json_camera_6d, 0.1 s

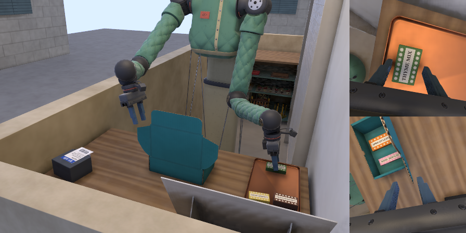R -148 12 1185, 24 95 22, -55 32 -77, 40. L 448 207 1259, 22 93 30, -36 36 -86, 66. Base. Camera 709, 2 -92 -39
{"right": {"position": [-0.148, 0.012, 1.185], "rotation": [0.800, -0.064, -0.597, -0.551, 0.316, -0.772], "gripper": 0.040}, "left": {"position": [0.448, 0.207, 1.259], "rotation": [0.909, -0.084, -0.409, -0.355, 0.358, -0.863], "gripper": 0.066}, "base": [0.000, 0.000, 0.000]}

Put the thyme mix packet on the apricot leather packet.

{"right": {"position": [-0.147, 0.012, 1.185], "rotation": [0.799, -0.065, -0.597, -0.551, 0.315, -0.772], "gripper": 0.040}, "left": {"position": [0.451, 0.221, 1.263], "rotation": [0.908, -0.084, -0.409, -0.357, 0.355, -0.864], "gripper": 0.066}, "base": [0.000, 0.000, 0.000]}
